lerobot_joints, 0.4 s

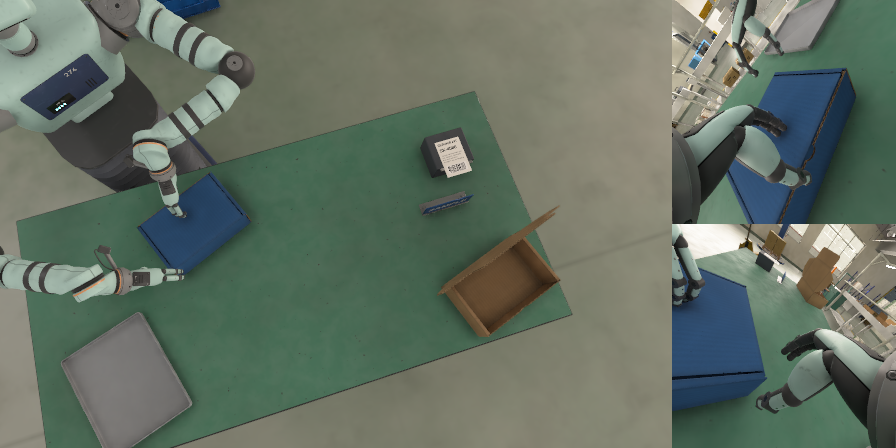R joints 62 50 -45 86 104 -66 12, 584 -132 117, -9 20 -98, 69 72 8, 65, tips 13 0 104, 18 79 105, 3 78 105. L joints 81 42 -74 119 77 -91 97, 436 12 104, -9 4 -100, -89 45 10, 65, tips 13 -1 104, 18 -78 106, 3 -78 105. Torso joints 226. Base. Camera 999 99 1259, -18 17 -97, 67 74 0
{"right_j1.pos": 62.0, "right_j2.pos": 50.1, "right_j3.pos": -44.8, "right_j4.pos": 85.6, "right_j5.pos": 104.0, "right_j6.pos": -66.4, "right_j7.pos": 12.2, "right_grip.pos": 81, "right_thumb_x.pos": 12.9, "right_thumb_y.pos": 0.5, "right_thumb_z.pos": 104.2, "right_index_x.pos": 17.5, "right_index_y.pos": 78.6, "right_index_z.pos": 105.4, "right_middle_x.pos": 3.4, "right_middle_y.pos": 78.3, "right_middle_z.pos": 105.3, "left_j1.pos": 80.6, "left_j2.pos": 42.5, "left_j3.pos": -73.6, "left_j4.pos": 119.4, "left_j5.pos": 76.7, "left_j6.pos": -91.0, "left_j7.pos": 97.3, "left_grip.pos": 80, "left_thumb_x.pos": 12.9, "left_thumb_y.pos": -1.0, "left_thumb_z.pos": 104.2, "left_index_x.pos": 17.6, "left_index_y.pos": -78.2, "left_index_z.pos": 105.6, "left_middle_x.pos": 3.3, "left_middle_y.pos": -78.3, "left_middle_z.pos": 104.9, "t1.pos": 225.7, "forward.pos": 0.0, "left.pos": 0.0, "turn_left.pos": 0.0}

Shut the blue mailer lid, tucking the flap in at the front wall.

{"right_j1.pos": 62.1, "right_j2.pos": 55.9, "right_j3.pos": -42.4, "right_j4.pos": 90.2, "right_j5.pos": 108.9, "right_j6.pos": -68.8, "right_j7.pos": 13.5, "right_grip.pos": 81, "right_thumb_x.pos": 12.8, "right_thumb_y.pos": 0.3, "right_thumb_z.pos": 104.2, "right_index_x.pos": 17.5, "right_index_y.pos": 78.8, "right_index_z.pos": 105.3, "right_middle_x.pos": 3.5, "right_middle_y.pos": 78.5, "right_middle_z.pos": 105.3, "left_j1.pos": 80.1, "left_j2.pos": 42.0, "left_j3.pos": -74.0, "left_j4.pos": 118.5, "left_j5.pos": 76.5, "left_j6.pos": -90.7, "left_j7.pos": 96.7, "left_grip.pos": 83, "left_thumb_x.pos": 13.0, "left_thumb_y.pos": 0.5, "left_thumb_z.pos": 103.9, "left_index_x.pos": 18.3, "left_index_y.pos": -80.7, "left_index_z.pos": 105.1, "left_middle_x.pos": 3.4, "left_middle_y.pos": -78.1, "left_middle_z.pos": 104.9, "t1.pos": 225.6, "forward.pos": 0.0, "left.pos": 0.0, "turn_left.pos": 0.0}
